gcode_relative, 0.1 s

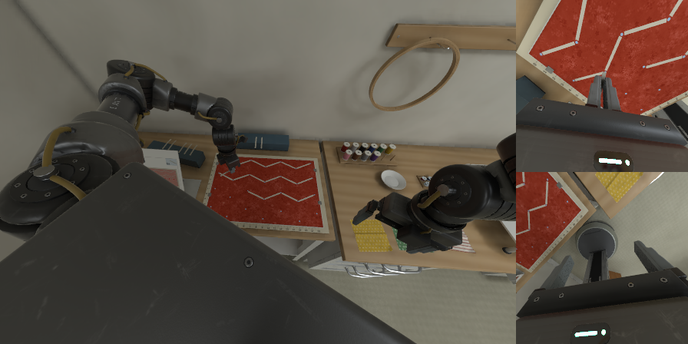R 354 -154 1108, 0 0 -100, 0 -100 0, 110. L 421 371 888, 0 1 -100, -46 -89 0, 6. Base. Head 32 56. Camera 111 38 1519, 47 30 -83, 53 -85 0

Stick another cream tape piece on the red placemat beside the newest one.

T2 G91 G1 X-10.6 Y-22.2 Z-7.8 A-0.2 B0.4 C-2.2 S7.5
